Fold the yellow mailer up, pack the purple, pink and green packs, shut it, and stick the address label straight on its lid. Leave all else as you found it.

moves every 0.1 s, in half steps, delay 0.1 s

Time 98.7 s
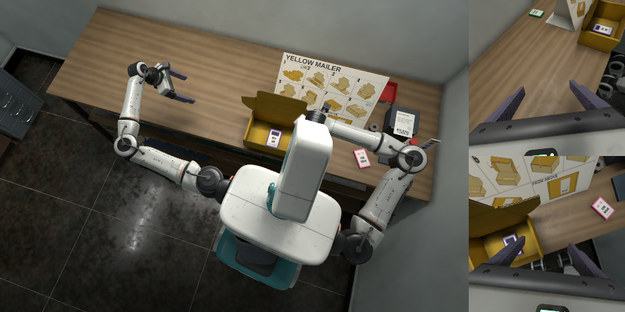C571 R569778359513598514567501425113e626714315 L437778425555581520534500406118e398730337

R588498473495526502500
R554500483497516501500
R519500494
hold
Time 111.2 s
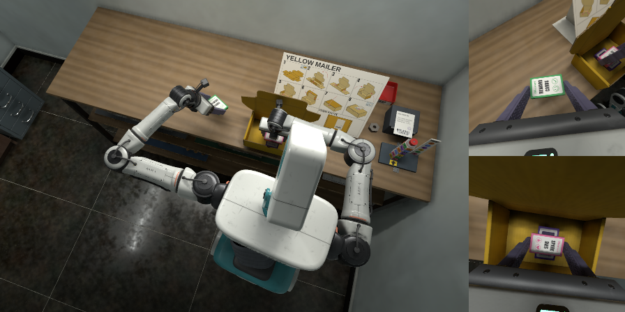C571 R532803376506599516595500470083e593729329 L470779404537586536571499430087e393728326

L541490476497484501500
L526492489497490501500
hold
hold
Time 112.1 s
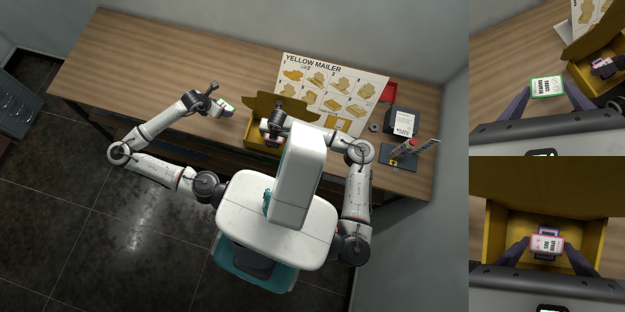C571 R532803376506599516595500470096e594728328 L476777401533586538577498436087e394729331

R503408477497514510500 L549488476499482502500
R514414473494522515500 L547488479497482501500
R533428467493526519500 L547488479497482501500
R555446463492526520500 L552488477499480502500
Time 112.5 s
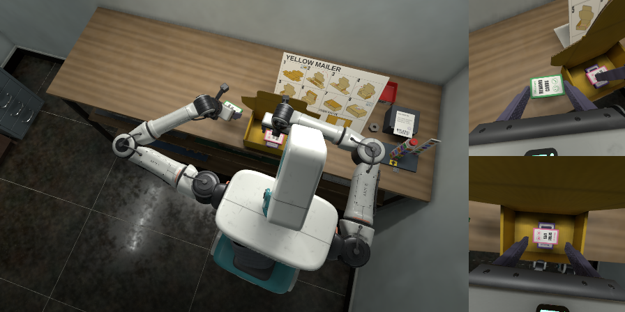C571 R534783371499599514591507459096e603720325 L486775396527587541585498448087e400730343

R573468463492526520500 L569488470499472502500
R582486463493526519500e553508476 L585488463497466501500e601486610
R586494463493526519500e597518438 L595492459500464500500e630478610
R589496463495526522500 L595498459502462501500e650480602
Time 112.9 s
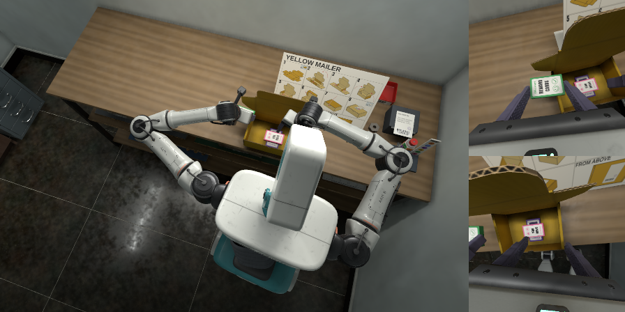C571 R549777363487599510579516441096e624723314 L502772389517588545594499467087e421728365

R589496463494526520500 L599508456500462500500e663476582
R583496466493526519500 L595518459500466500500e657456554
R570498478493526519500 L586536463500480500500e630448527
R560500488492526520497 L576554470e600468511
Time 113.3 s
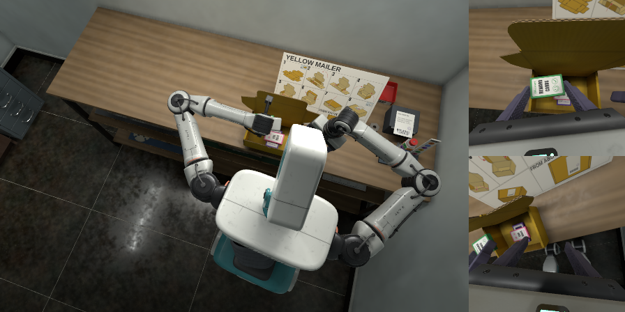C571 R568776356474596511562525426096e641727296 L522775381504587548600500492087e454720377

R551500501492526520500 L551578484e563514508
R549500514492528520500 L527590496499500497500e535544507
R543500526493528521500 L511576501e514538503
R538500535494528520497 L503550499e504526500
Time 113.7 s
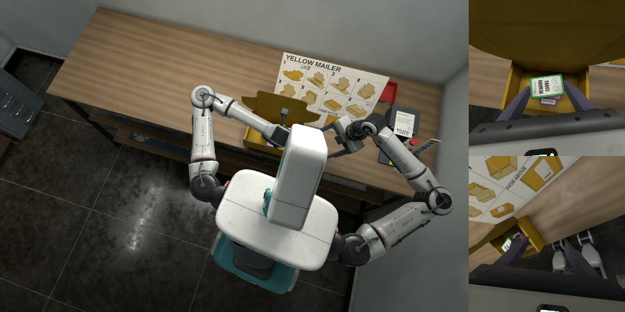C571 R579776357461591512541529414093e646732287 L532792378502587548600500494087e464725379

R532500543494528520500 L501530498
R524500549493528521497 L500520500500500500513
R519502550493528521500 L498512499
R516500547494526520497
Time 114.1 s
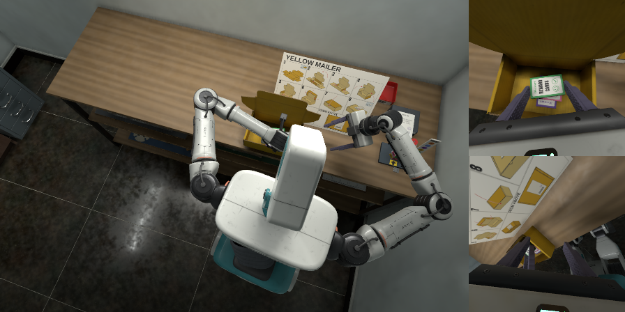C571 R586776366450585517518529406087e646735287 L532798378503587549600500494089e464728379

R509500530496516512500
R502500510499506502497
hold
R500500500500500500497
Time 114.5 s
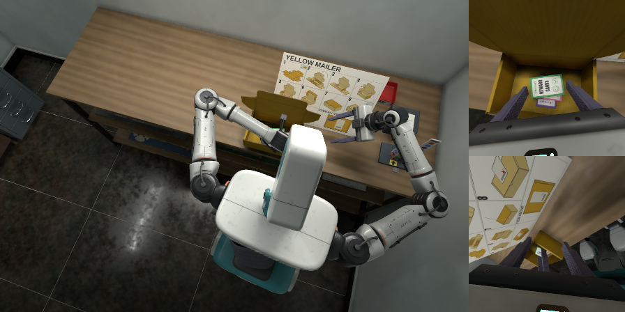C571 R587776372446582520506528404081e646736288 L532798378503587548600500494100e464728379

hold
R500500500500500500497
hold
R500500500500500500497
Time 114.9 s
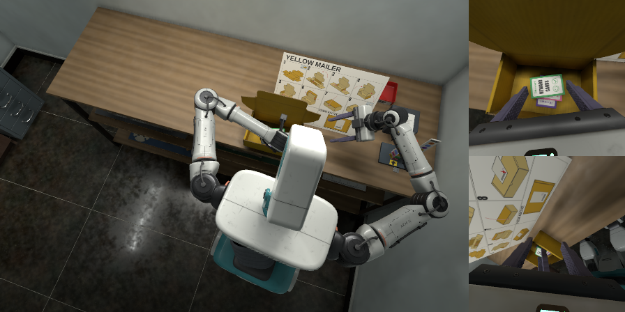C571 R587776372446581520506527404075e646736288 L532798378503587548600500494100e464728379

R500500500
R500500500500500500497
hold
R500500500500500500497
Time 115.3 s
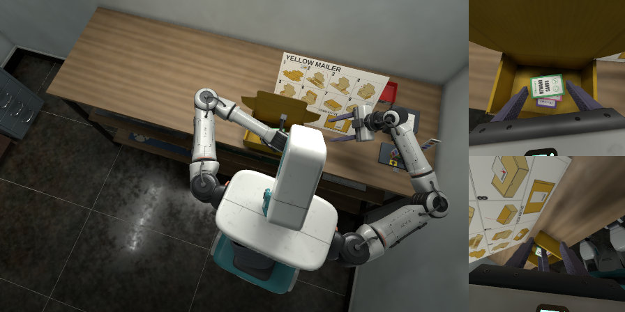C571 R587776372446581520506527404069e646736288 L532798378503587548600500494100e464728379

hold
R500500500500500500497
hold
R501500503500502500496 L500498500
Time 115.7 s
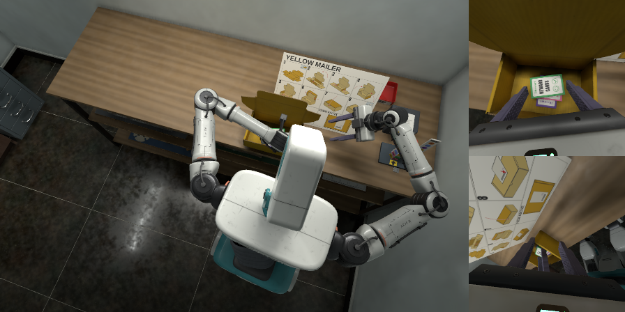C571 R587776372446581520506527404063e646736288 L532798378503587548600500494100e464728379

R503500520498510508500 L499482497498504499500
R506498541496522516500 L498464495498508499500
R507496551493528521500 L496456494497518496500
R507492553493528521500 L496454495496528495500
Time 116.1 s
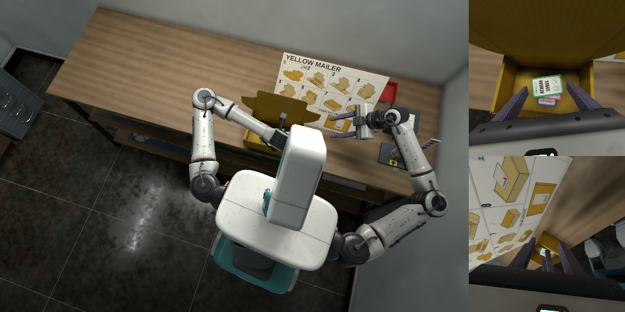C571 R588776377442578524493525403059e644738290 L532793377506588547599499490100e460725378

R502484553494528520500 L490454497494532495500
R500480552494530520500 L485456499494532495500
R493480548493530521500 L479460502494534495500
R484482544493528521500 L472464506496534495500
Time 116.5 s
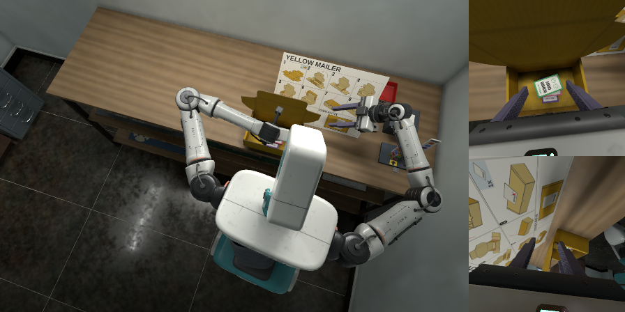C571 R589772389436569534469517406059e642739293 L529783376520589541594494466100e443722375

R469488538494528520500 L466472509497534496500
R459494531494528520500e499506497 L462478512497534496500
R453502521494530520500e504506493 L461484514499534497500
R454506515494528520500 L458490516500534496460
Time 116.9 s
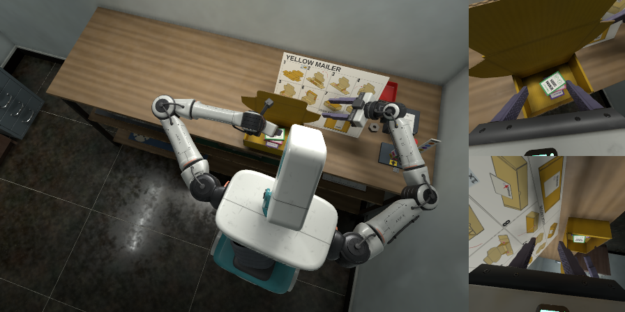C571 R582770396434561544448506415059e642741294 L522777378532589532582490444100e423723366

R470506507495518513500 L457494518502532496460
R487500503 L457496518502532496460
L458498516505534496500
L457496518505534494500
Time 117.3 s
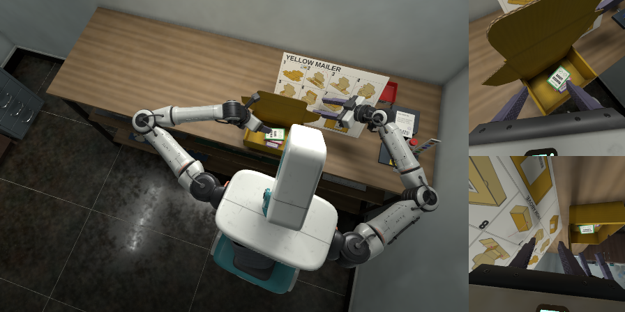C571 R576771398435557550439500421059e642742293 L512776382542588523565489425100e409727353

L455496517506534492500
L456498520506534492500
L457498518507532490464
L457496518506532488500
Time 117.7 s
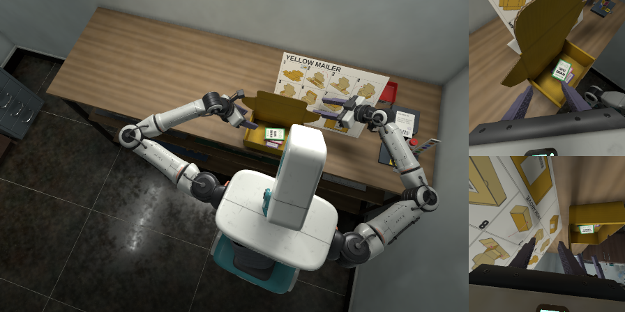C571 R576771398435557550439500421059e642742293 L503775386553584515544489411054e400729341

L457496518506534488500
L459496522508534488500
L462498525507532486500
L463496528508532484500
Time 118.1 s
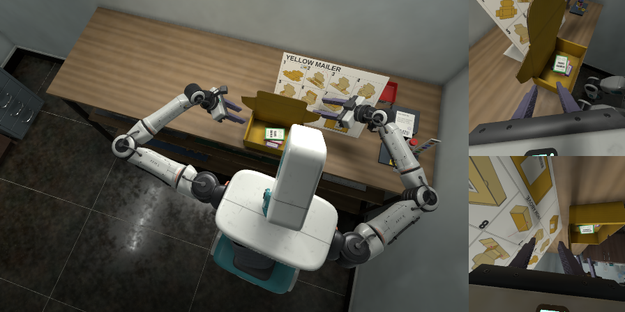C571 R576771398435557550439500421059e642742293 L494774391563577505520491402050e396730336

L469494534509532482500
L480492539507534481500
L493494544505534482500
L504494545505532482500
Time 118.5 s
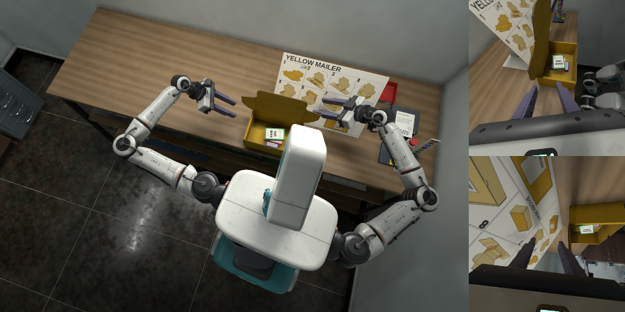C571 R576771398435558550439500421059e642742293 L488772398573568492494494400050e400730342

L511494544505532482500
L515492541505530482500e551500567
L511496526504520488500e537498546
R500502500 Le514500516
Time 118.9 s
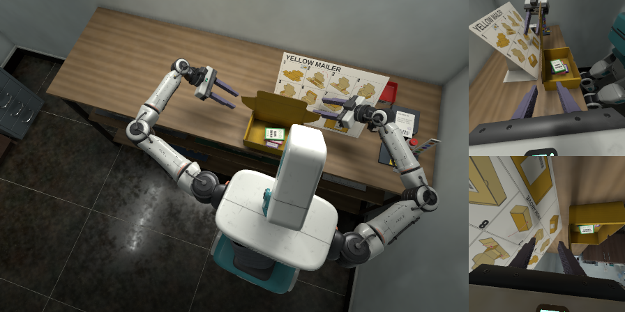C571 R576771398435558550439500421059e642741293 L490771407578558476471499404050e410731355

L499500502
hold
L504500500
L535500489
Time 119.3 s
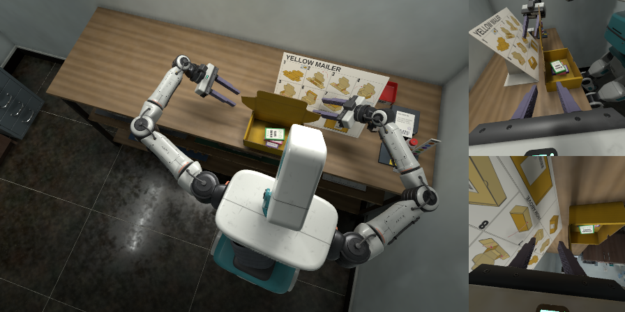C571 R576771398435558550439500421059e642742293 L490771408578557475470500405050e410731355

L572500478
L591500472
L593500472e518496518
L593500472e522496523
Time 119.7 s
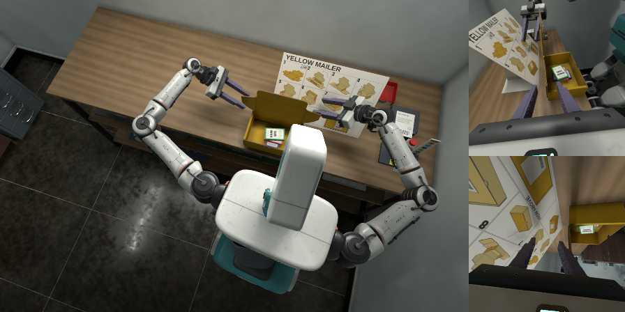C571 R576771398435558550439500421059e642742293 L506771403578558475470500405050e413731358

L588500473e526498524
L557500482e517498515
hold
L500498500
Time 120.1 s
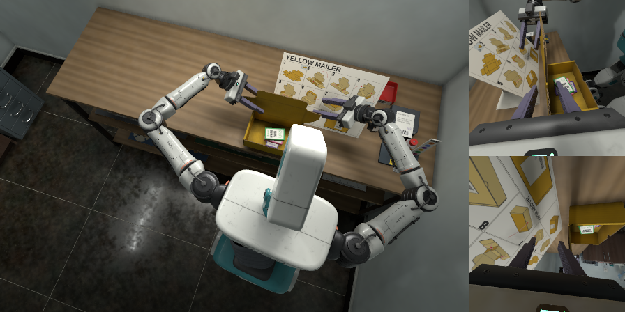C571 R576771398435558550439500421059e642742293 L521771398578558475470500405050e416730361

L497500501498500499460
L500500500498500499460
L500500500500500500460
L500500500
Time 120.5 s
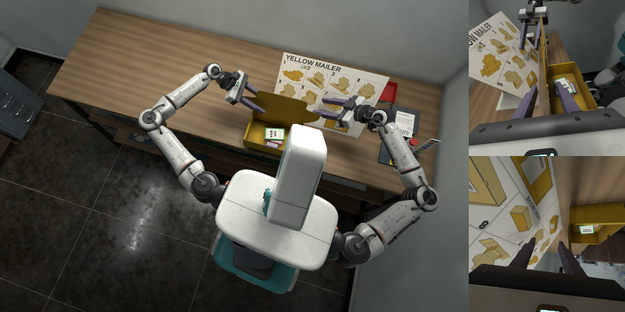C571 R576771398435558550439500421059e642742293 L521771398578557475470499405048e416731361

L500500500500500500462
hold
hold
hold
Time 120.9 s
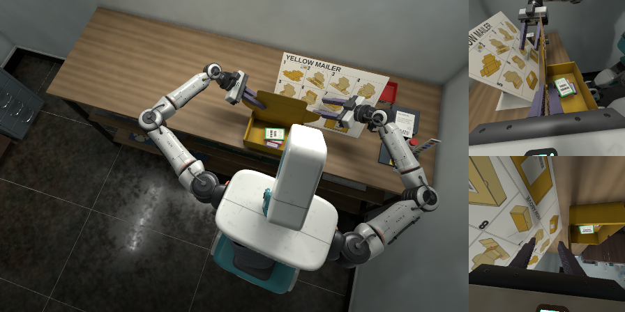C571 R576771398435558550439500421059e642742293 L521771398578557475470500405003e416731361

R499500497
R501500476
R503500454500498500500
R497500449500492500500
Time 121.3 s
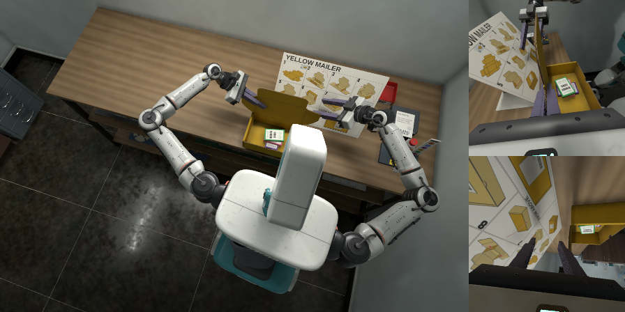C571 R576771394435558550439500421059e644742289 L521771398578557475470500405002e416731361

R484500456500484500500
R469502464500478500500
R460500468500474500500
R449500476499472502500
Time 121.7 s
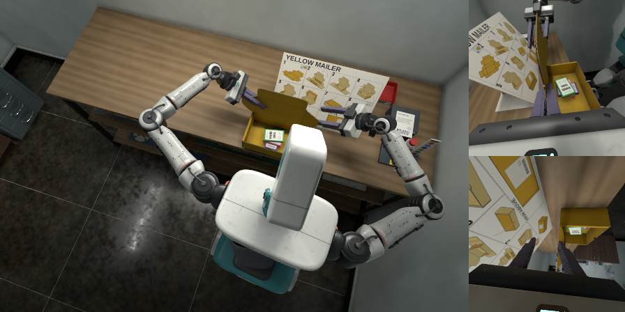C571 R572771386430557542449501414059e645743288 L521771398578557474468500405003e417731361

R443500489499472502500
R439500500500474500500
R440500512500478500500
R438500520500486500500
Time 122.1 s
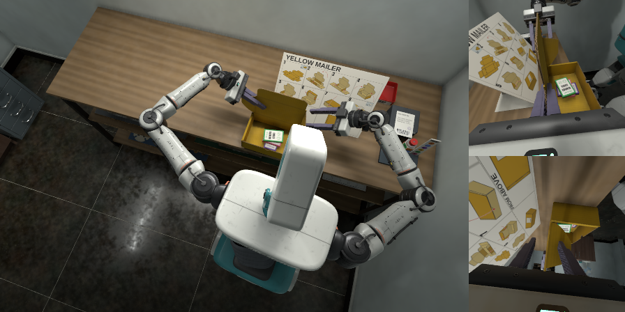C571 R561771384423557528467500406059e639744297 L521771398578557474468500405003e417731361

R441500528
R462498521
R486500509
hold
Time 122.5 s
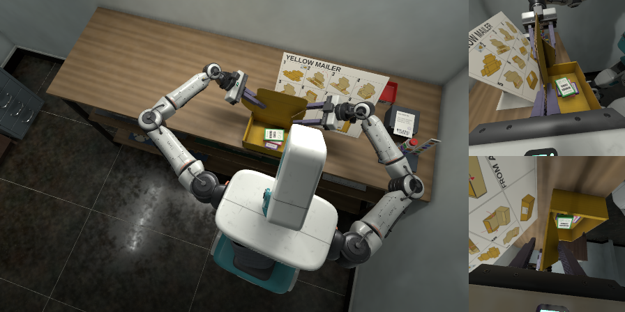C571 R551771388422558524471500404060e634744303 L521771399578557475470500405002e416731361

R499500502499500502460
R499500502499500502460
R500500500500502500460
R500500500
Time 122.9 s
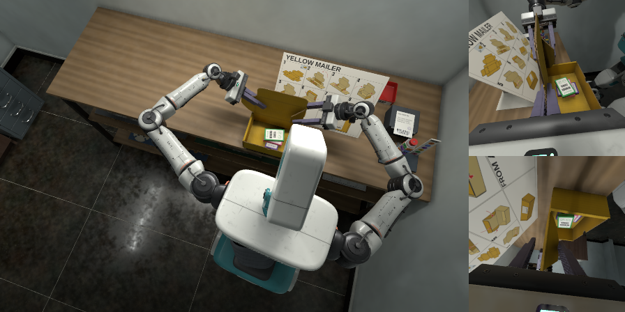C571 R551771388421557524471500404050e634744303 L521771399578557476470500404002e416731361

R502500501500500500461
R503500504500500500500
hold
hold
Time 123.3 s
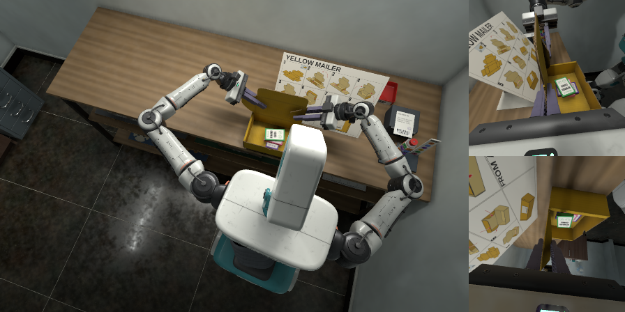C571 R551771388422557524470500404010e633744304 L521771398578557476470500404002e416731361

R500500500
hold
L499500502500500500540
L499500502500500500540
L499500502500500500540
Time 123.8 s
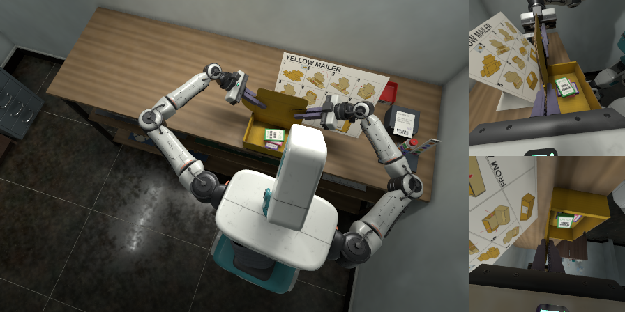C571 R551771388421557524471500404007e633744304 L521771398578557475470500405002e416731361

L500500500499500502540
L500500500500500500540
L500500500500500500526
hold
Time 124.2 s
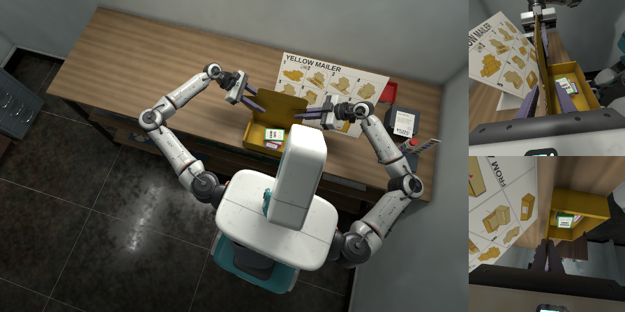C571 R551771388422557524471500404007e634744303 L521771398578557475470500405048e416731361

hold
L495500502
L462500512
L422500525500498500500
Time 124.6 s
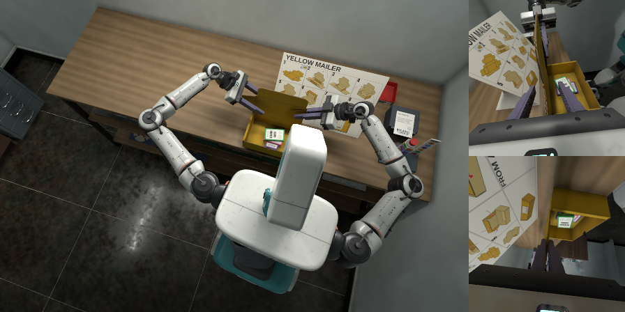C571 R551771388422557524470500404007e634744303 L518771400578558475470500405060e415731360

L400500532500494500500
L399500534500488500500
L406500542500480500500
L418500554500472500500
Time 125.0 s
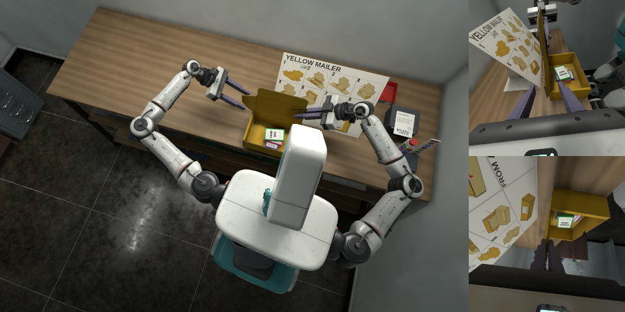C571 R551771388422557524470500404007e634744303 L496771407580557483479500402060e408731352

L456502572500468500500
L504502581500470500500
L555500551500476500500
Re499500502 L581500508500480500500e507492508
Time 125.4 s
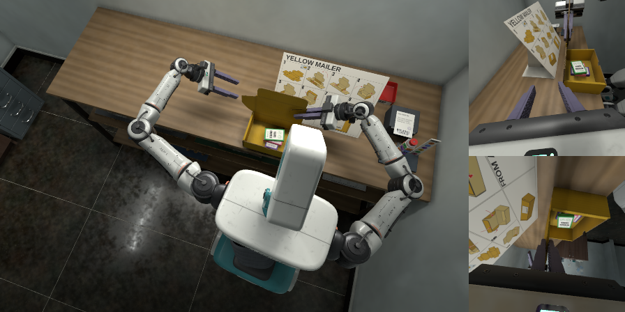C571 R551771388422557524470500404007e634744303 L495771421582557500500500400060e408732353

L550498474
L498498461
L478500455500506500500
L488500453500514500500
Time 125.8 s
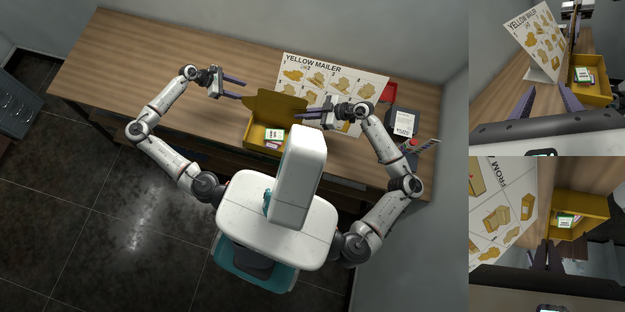C571 R551771388422557524471500404007e634744303 L499771414582557503503500400060e405731349

L504500453500522500500
L514500451500526500500
L526500453500528500500
L540500458497528501500
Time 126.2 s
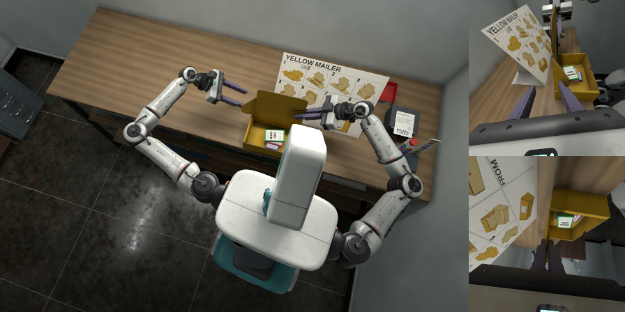C571 R551771387421557522473500404007e633744304 L502771405581557489486501401060e405731349

L549500467497526501500
L555500476498524499500
L561500482
L565500488500504500500
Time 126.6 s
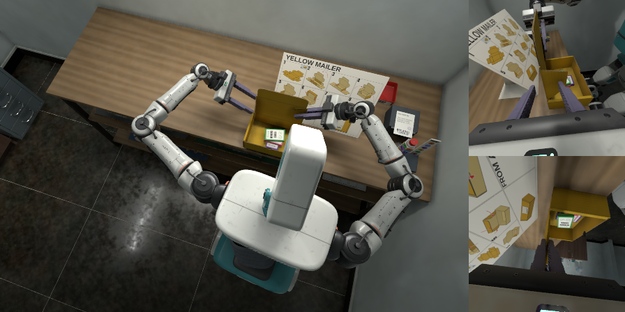C571 R552771388422557524470500405007e634744303 L513771399578557476471500404060e412731357

L544498493
hold
hold
L500500500501500498460
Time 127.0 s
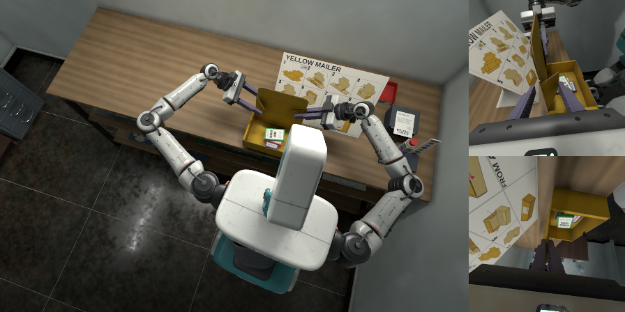C571 R552771388422557525470500405007e634744303 L518771399578558476471500404060e415731359

L500500500500500500460
L500500500500500500460
L501500503500500500460
L500500500500500500490e498494499
